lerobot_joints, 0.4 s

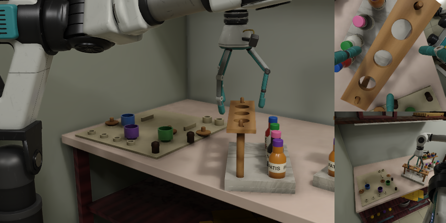R joints 68 121 -66 120 -79 86 92, 233 -516 181, 1 0 -100, 1 100 0, 116, tips 0 -65 199, 56 32 200, -56 32 199. Torso joints 370. Base. Camera -901 -482 467, 96 12 -26, 12 -99 -3
{"j1.pos": 67.8, "j2.pos": 121.0, "j3.pos": -66.4, "j4.pos": 119.6, "j5.pos": -78.8, "j6.pos": 86.0, "j7.pos": 91.6, "grip.pos": 66, "thumb_x.pos": 0.0, "thumb_y.pos": -64.5, "thumb_z.pos": 199.3, "index_x.pos": 55.7, "index_y.pos": 32.3, "index_z.pos": 199.7, "middle_x.pos": -55.7, "middle_y.pos": 32.0, "middle_z.pos": 199.3, "t1.pos": 370.2, "forward.pos": 0.0, "left.pos": 0.0, "turn_left.pos": 0.0}

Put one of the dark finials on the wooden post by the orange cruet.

{"j1.pos": 66.9, "j2.pos": 112.6, "j3.pos": -59.4, "j4.pos": 123.7, "j5.pos": -78.9, "j6.pos": 91.9, "j7.pos": 91.0, "grip.pos": 65, "thumb_x.pos": 0.0, "thumb_y.pos": -61.4, "thumb_z.pos": 199.4, "index_x.pos": 53.9, "index_y.pos": 30.9, "index_z.pos": 199.7, "middle_x.pos": -53.4, "middle_y.pos": 30.6, "middle_z.pos": 199.2, "t1.pos": 370.1, "forward.pos": 0.0, "left.pos": 0.0, "turn_left.pos": 0.0}
